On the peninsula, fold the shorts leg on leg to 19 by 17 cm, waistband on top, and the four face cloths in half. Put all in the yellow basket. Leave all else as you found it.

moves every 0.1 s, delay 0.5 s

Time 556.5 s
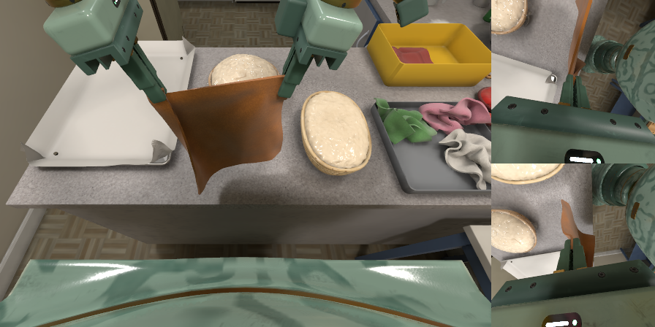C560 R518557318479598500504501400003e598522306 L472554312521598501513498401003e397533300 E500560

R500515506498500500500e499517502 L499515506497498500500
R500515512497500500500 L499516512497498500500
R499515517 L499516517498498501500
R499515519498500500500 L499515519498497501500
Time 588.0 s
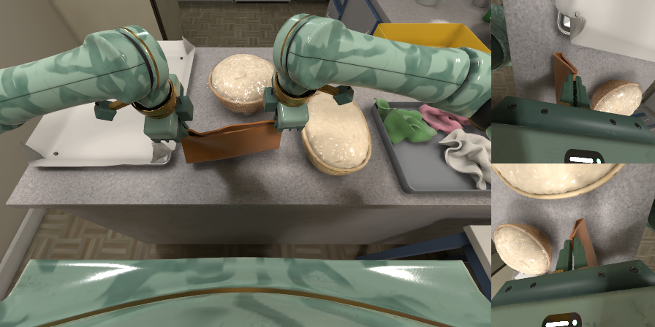C560 R523590335498596530508530405005e595549307 L468590329502596529499471596003e398553297 E500560

R517470512505500500500 L517471515505503499500
R518470512504500500500 L518470515505503500500
R520471512504500500500 L519471515505503500500
R519473511504500500500 L519473513504503500500
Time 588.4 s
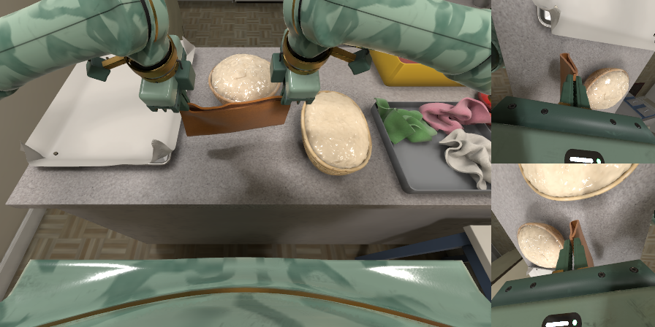C560 R526577340499594533505533406005e596541308 L471577336502594533506467594003e402544301 E500560

R512482507503500500500 L513482508503502499500
hold
hold
R499500499
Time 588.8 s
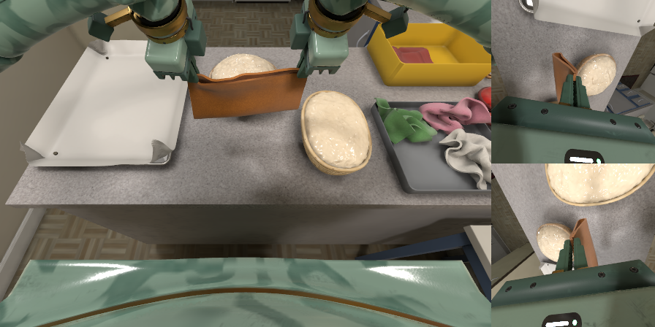C560 R532564346498592539505539408005e600534307 L478565343503592539510461592003e408538306 E500560

hold
hold
hold
hold
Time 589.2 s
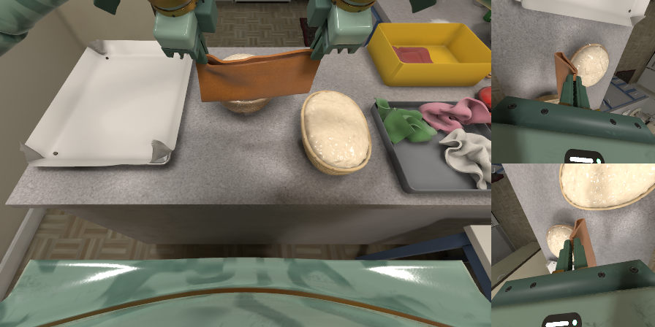C560 R537558348498591542505542409005e604531305 L483559346505591542511458590003e413533309 E500560

hold
hold
hold
hold
